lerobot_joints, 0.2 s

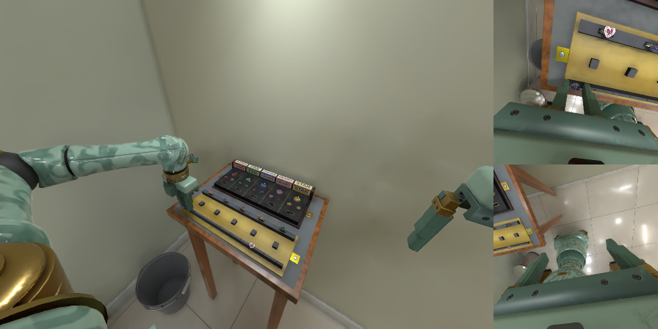R joints 126 39 -89 113 -106 121 -145, 417 -145 214, 0 0 -100, 0 -100 0, 110. L joints 89 87 -85 117 118 -101 62, 393 431 12, 0 0 -100, 0 -100 0, 26. Torso joints 264. Base. Head 32 34. Camera 172 48 435, 70 45 -55, 54 -84 0
{"right_j1.pos": 126.2, "right_j2.pos": 38.7, "right_j3.pos": -89.0, "right_j4.pos": 112.8, "right_j5.pos": -106.2, "right_j6.pos": 120.7, "right_j7.pos": -145.3, "right_grip.pos": 100, "left_j1.pos": 88.5, "left_j2.pos": 87.1, "left_j3.pos": -84.9, "left_j4.pos": 117.4, "left_j5.pos": 117.6, "left_j6.pos": -101.2, "left_j7.pos": 61.6, "left_grip.pos": 24, "t1.pos": 264.1, "forward.pos": 0.0, "left.pos": 0.0, "turn_left.pos": 0.0, "pan.pos": 32.4, "tilt.pos": 33.5}

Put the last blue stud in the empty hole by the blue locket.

{"right_j1.pos": 126.2, "right_j2.pos": 38.7, "right_j3.pos": -89.0, "right_j4.pos": 112.8, "right_j5.pos": -106.2, "right_j6.pos": 120.7, "right_j7.pos": -145.4, "right_grip.pos": 100, "left_j1.pos": 88.5, "left_j2.pos": 87.0, "left_j3.pos": -85.0, "left_j4.pos": 117.3, "left_j5.pos": 117.6, "left_j6.pos": -101.1, "left_j7.pos": 61.5, "left_grip.pos": 8, "t1.pos": 264.1, "forward.pos": 0.0, "left.pos": 0.0, "turn_left.pos": 0.0, "pan.pos": 32.3, "tilt.pos": 33.5}
